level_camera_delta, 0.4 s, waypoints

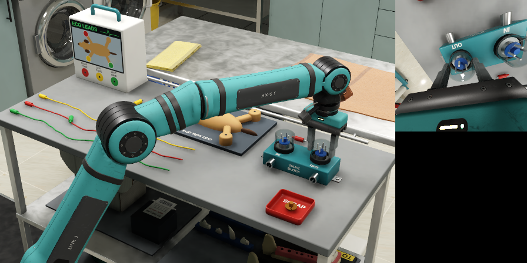R 333 906 1437, 0 100 0, -79 0 61, 54. Camera 988, 0 51 86, 100 1 0

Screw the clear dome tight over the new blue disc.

R500500500499619499490
